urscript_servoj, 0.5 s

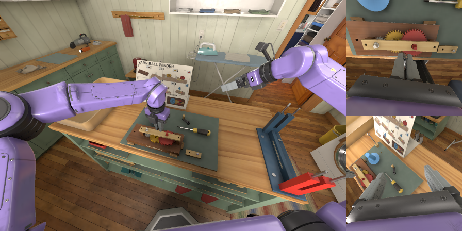R joints 152 77 51 108 91 69 -20, 551 -312 326, 64 38 -67, 51 -86 0, 94. L joints 119 18 68 93 90 93 8, 481 19 154, 0 0 -100, -51 -86 0, 9. Torso joints 735. Base. Head -6 46. Camera 130 -9 593, 69 -7 -72, -11 -99 0
servoj([2.6518, 1.3381, 0.8900, 1.8853, 1.5863, 1.2121, -0.3577]) # right
rq_move(0) # right
servoj([2.0849, 0.3166, 1.1797, 1.6194, 1.5766, 1.6168, 0.1355]) # left
rq_move(230) # left
set_torso([0.735])
set_base([0.000, 0.000, 0.0000])
set_head([-0.1077, 0.8001])

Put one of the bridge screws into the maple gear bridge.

servoj([2.6520, 1.3383, 0.8898, 1.8846, 1.5861, 1.2130, -0.3585]) # right
servoj([2.0752, 0.4905, 1.0722, 1.5648, 1.5410, 1.6162, -0.0262]) # left
rq_move(255) # left
set_base([0.000, 0.000, 0.0005])
